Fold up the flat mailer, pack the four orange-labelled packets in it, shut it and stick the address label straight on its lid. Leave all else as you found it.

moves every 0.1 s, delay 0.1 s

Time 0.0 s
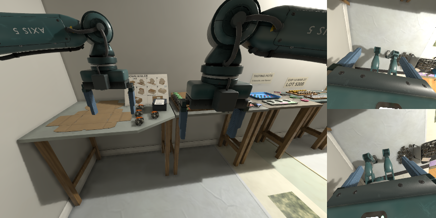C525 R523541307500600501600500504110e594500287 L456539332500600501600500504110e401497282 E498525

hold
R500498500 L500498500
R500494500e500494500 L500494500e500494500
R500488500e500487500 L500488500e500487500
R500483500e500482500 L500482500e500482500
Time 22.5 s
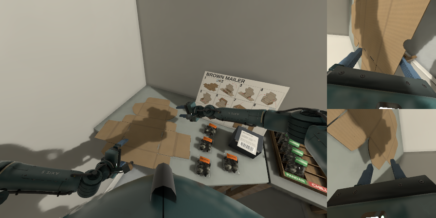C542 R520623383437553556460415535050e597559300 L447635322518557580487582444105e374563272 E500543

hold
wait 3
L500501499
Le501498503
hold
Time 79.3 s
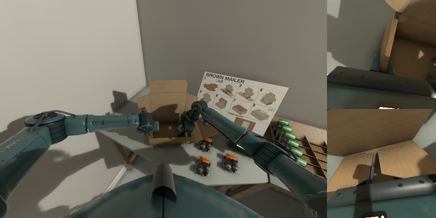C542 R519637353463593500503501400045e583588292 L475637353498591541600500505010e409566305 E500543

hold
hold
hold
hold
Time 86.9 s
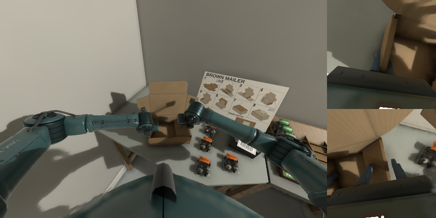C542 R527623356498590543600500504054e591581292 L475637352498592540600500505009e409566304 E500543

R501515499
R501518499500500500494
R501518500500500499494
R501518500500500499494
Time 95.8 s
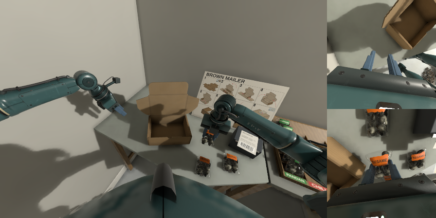C542 R553619332500600500590500457036e607577280 L444598353533592519556497417035e378544285 E500543

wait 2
R483483509500488500500e490490520
R465468517500476500500e481478538
R453475521500477500500e470479543
R447491521500483500500e462486540
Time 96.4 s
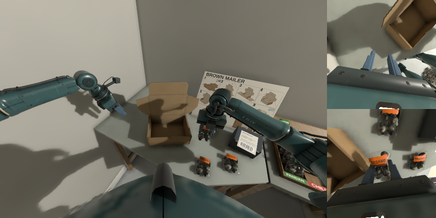C542 R546613336500600500596500473036e603573288 L444598353533592519556497417035e378544285 E500543

R444499520500487500500e456489536 L500500500
R443501520500490500500
R442502519500492501500
R443503517500493501500
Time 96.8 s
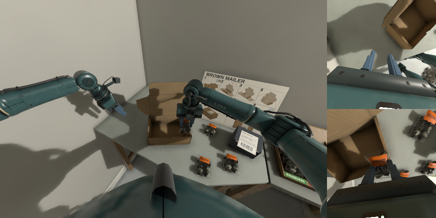C542 R522611344501600500600499494036e584568304 L444598353533592519556497417035e378544285 E500543

R446504515501494500500
R450506513501495500500
R466513508
R483521503
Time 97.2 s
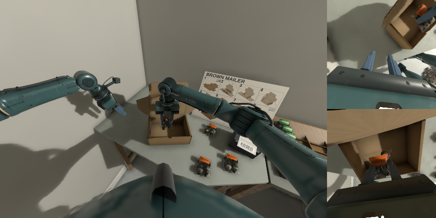C542 R498612351501600500600499504036e561565311 L444599353533592519556497417035e378545285 E500543

R493530500
R496535500
R497537500
R498535500e494517492
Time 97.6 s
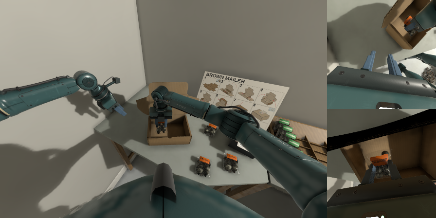C542 R493624352501600500600499504036e555569310 L444599353533592519556497417035e378545285 E500543

R499522499
hold
hold
hold
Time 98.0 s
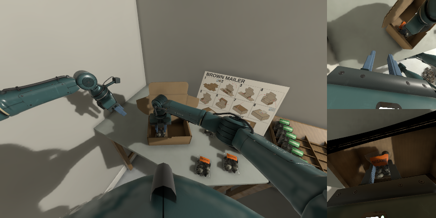C542 R492634352500600500600500504036e553574308 L444598353533592519556497417035e378544285 E500543

R501500501500499500500
hold
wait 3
R500499500500500500540
R500500500500500500540
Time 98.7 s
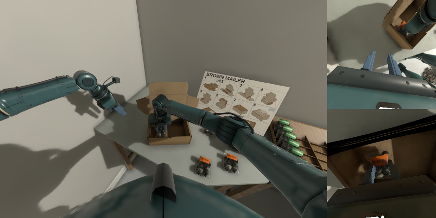C542 R492634352500600500600500505036e553574308 L444598353533592519556497417035e378544285 E500543

R500500500500500500540
R500500499500500500535
hold
R500500500
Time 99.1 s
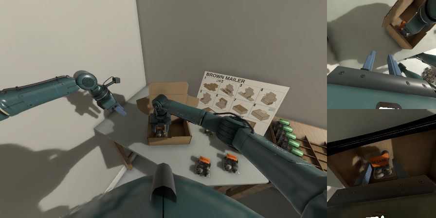C542 R492634352500600500600500505065e553574308 L444598353533592519556497417035e378544285 E500543

hold
hold
R500497500
R500484500
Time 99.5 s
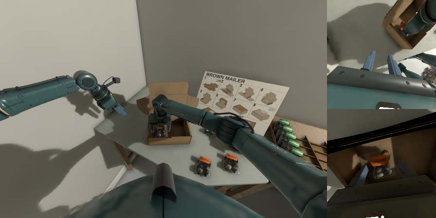C542 R492634352500600500600500505082e553574308 L444598353533592519556497417035e378544285 E500543

R500469500
R500459500
R504457499500501500500
R519466496
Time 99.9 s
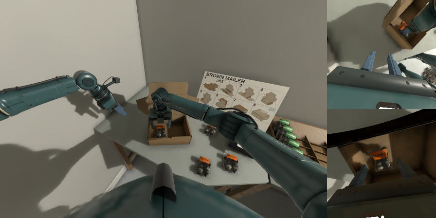C542 R492622352500600500600500505082e555569310 L444598353533592519556497417035e378544285 E500543

R536478492500502500500
R548487489500503500500e546503491
R551491486499504500500e548505486
R553494483499504500500
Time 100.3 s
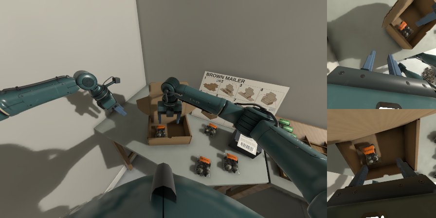C542 R506611348500600501600500502082e570566309 L444598353533592519556497417035e378544285 E500543

R552496480499505500500
R547498475499506500500
R541501469499507499500
R533507462500509499500
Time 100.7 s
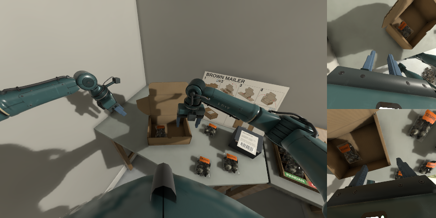C542 R528609340499600500600501494082e591567300 L444599353533592519556497417035e378545285 E500543

R525514455500511500500
R519519452499511500500
R515522451499511500500
R511524451499511500500
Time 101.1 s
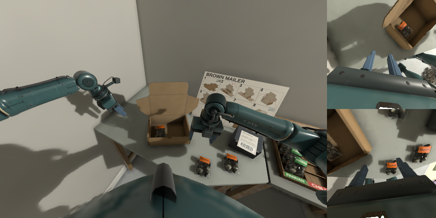C542 R540614321500600501598500479082e607569287 L444599353533592519556497417035e378545285 E500543

R507524454499511500500
R503515472500507500500
hold
hold
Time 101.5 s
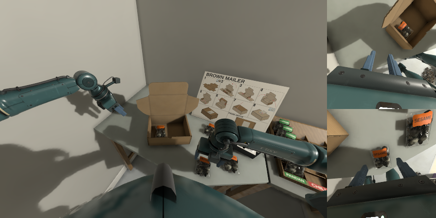C542 R544623303500600500594500465082e614571276 L444598353533592519556497417035e378545285 E500543

hold
R500514498
R500528496500501500500
R500531497
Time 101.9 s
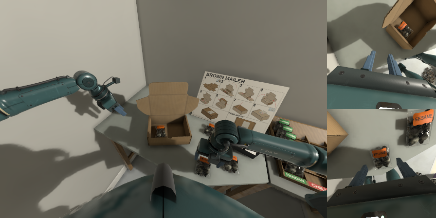C542 R544625303500600500594500465082e614572275 L444599353533592519556497417035e378545285 E500543

R500524499
R500514500
hold
hold
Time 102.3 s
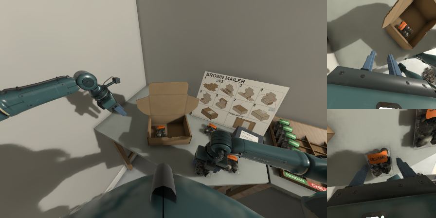C542 R544636302500600500593500464082e613575273 L444599353533592519556497417035e378544285 E500543

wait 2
R500500500500500500460
R500500500500500500460
R500500500500500500460
R500500500500500500468
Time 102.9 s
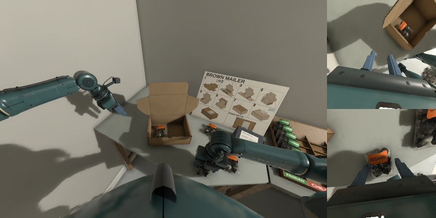C542 R544636302500600500593500464069e613575273 L444599353533592519556497417035e378544285 E500543

hold
hold
hold
hold
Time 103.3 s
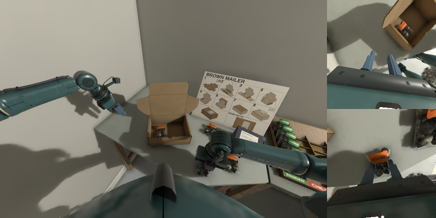C542 R544636302500600500593500464038e613575273 L444599353533592519556497417035e378545285 E500543

R500498500
R498484500
R497470500
R496464500
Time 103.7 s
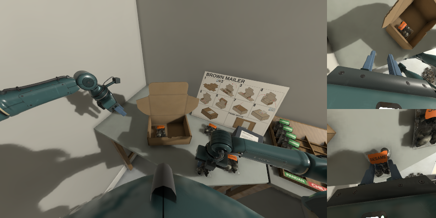C542 R543633302500600500593500464038e613575274 L444599353533592519556497417035e378545285 E500543

R496465499
R497479499
R499493500
hold
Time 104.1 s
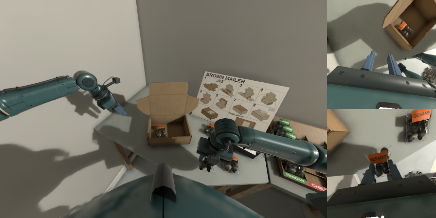C542 R542620302500600501593500464038e613571277 L444599353533592519556497417035e378545285 E500543

hold
hold
hold
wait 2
R494485518500491500500
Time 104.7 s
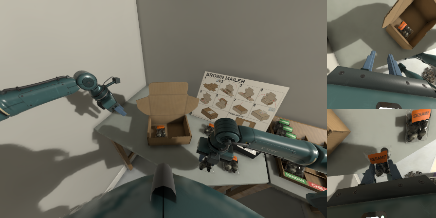C542 R542620302500600500593500464038e613571277 L444599353533592519556497417035e378544285 E500543

R488471536500482500500e481496529
R483476547500482500500
R480490550500486500500
R478497552500489500500
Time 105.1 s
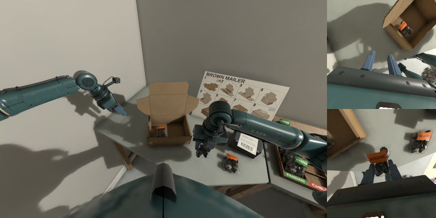C542 R537611315500600500599500483038e606570287 L444598353533592519556497417035e378544285 E500543

R476501552500491500500
R475503552501492500500
R474503551501493500500
R475504545501495500500
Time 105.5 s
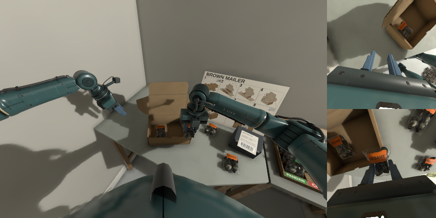C542 R527611337500600499600500498038e591568300 L444598353533592519556497417035e378544285 E500543

R477508535501496500500
R483516520
R489524507
R494531501
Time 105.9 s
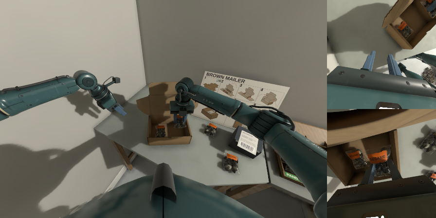C542 R517614352500600499600500504038e577567307 L444598353533592519556497417035e378544285 E500543

R496534500
R497536500
R498532500
R500520500
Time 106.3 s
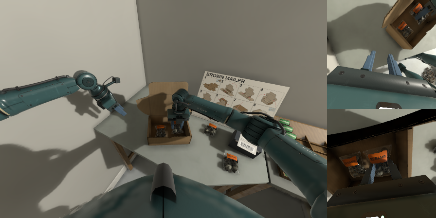C542 R515628353500600500600500504038e574572306 L444598353533592519556497417035e378544285 E500543

hold
hold
hold
hold
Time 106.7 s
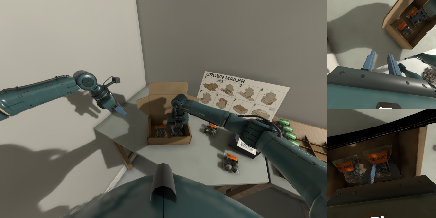C542 R515633353500600500600500504038e573574305 L444598353533592519556497417035e378544285 E500543

R500500500500500500540
R500500500500500500540
R500500500500500500540
R500500500500500500535
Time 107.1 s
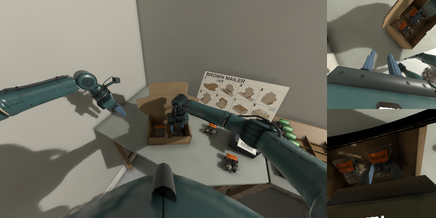C542 R515633353500600500600500504051e573574305 L444598353533592519556497417035e378544285 E500543

hold
hold
hold
hold
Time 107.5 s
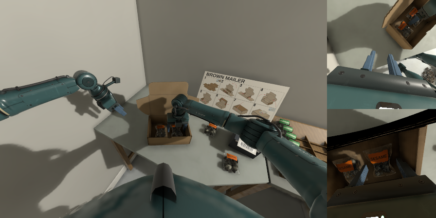C542 R515633353500600500600500504081e573574305 L444598353533592519556497417035e378544285 E500543

R500497500
R497484500e499497501
R495469500e499492504
R496458499
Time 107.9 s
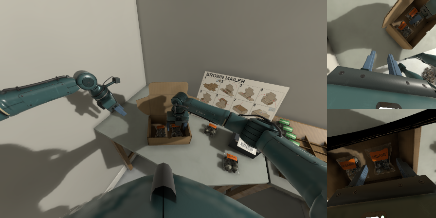C542 R514629353500600500600500504081e573574305 L444598353533592519556497417035e378545285 E500543

R502454500500501500500
R520461502500508500500
R539472503499515500500
R550484503499519500500
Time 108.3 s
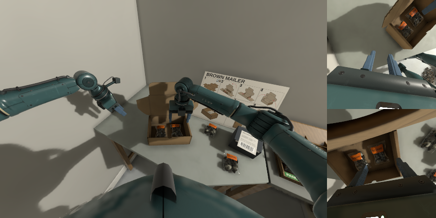C542 R519611353500600501600500496081e577567307 L444599353533592519556497417035e378545285 E500543

R554493503500521499500
R554502503500521500500
R554508504500522500500e529504480
R553515504500522500500
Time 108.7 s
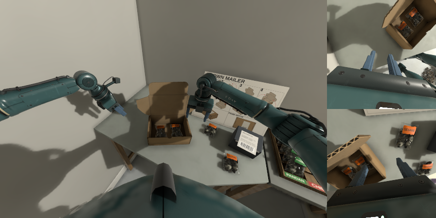C542 R543609354500600500594501465081e592565301 L444598353533592519556497417035e378545285 E500543

R551522504500521499500
R547527504500521499500
R542529503500519500500
R525519502500511500500
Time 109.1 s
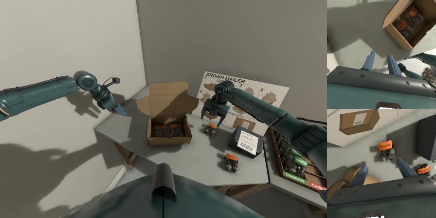C542 R564619356500600500578500437081e602567292 L444599353533592519556497417035e378545285 E500543

R508506501
R500500500
hold
hold
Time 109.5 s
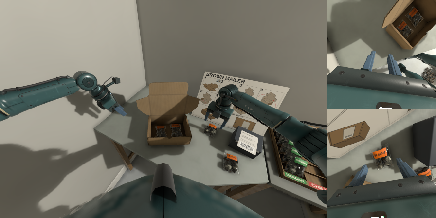C542 R569622357500600500574500432081e604568290 L444599353533592519556497417035e378545285 E500543

hold
R499500500
hold
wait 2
R500514498500495500500
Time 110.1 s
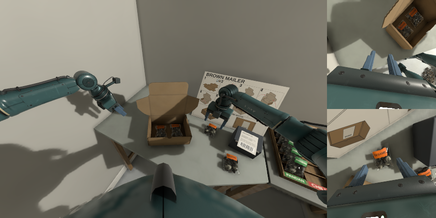C542 R568622357500600500574500433081e604568290 L444599353533592519556497417035e378545285 E500543

R501528497500490500500
R501531498500492500500
R500524500
R500514500
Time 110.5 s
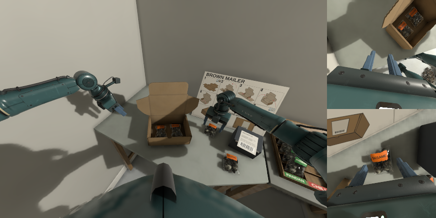C542 R569632356500600500580500440081e603571289 L444599353533592519556497417035e378545285 E500543

hold
hold
hold
R500500500500500500460
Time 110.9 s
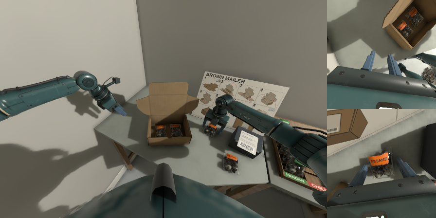C542 R569635356500600500580500440081e602572289 L444599353533592519556497417035e378545285 E500543

R500500500500500500460
R500500500500500500460
hold
hold
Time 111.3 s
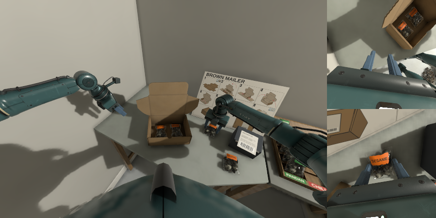C542 R569635356500600500580500440055e602572289 L444599353533592519556497417035e378545285 E500543

hold
hold
hold
R499491500
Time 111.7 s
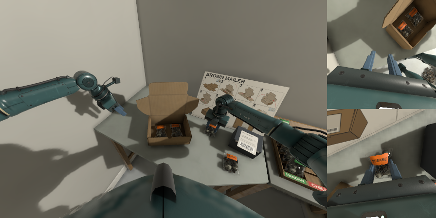C542 R569635356500600500580500440038e602572289 L444599353533592519556497417035e378545285 E500543

R497476500
R496465500
R495463500
R496472499
